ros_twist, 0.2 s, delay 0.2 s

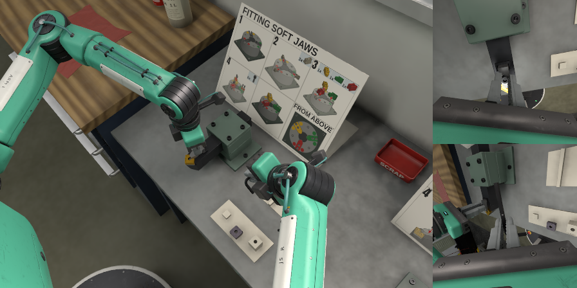R 645 -12 188, -19 66 -72, 22 -69 -69, 6. L 574 167 122, -1 0 -100, -14 -99 0, 12. Base. Camera 485 -362 944, 14 52 -84, 88 -46 -13

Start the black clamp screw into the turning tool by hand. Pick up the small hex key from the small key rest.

right_twist: {linear: {x: -0.001, y: 0.001, z: -0.002}, angular: {x: 0.00, y: 0.01, z: -0.01}}
right_gripper: {position: 0.000}
left_twist: {linear: {x: 0.000, y: 0.000, z: 0.000}, angular: {x: -0.01, y: -0.01, z: -0.62}}
left_gripper: {position: 0.027}
cmd_vel: {linear: {x: 0.000, y: 0.000}, angular: {z: 0.00}}
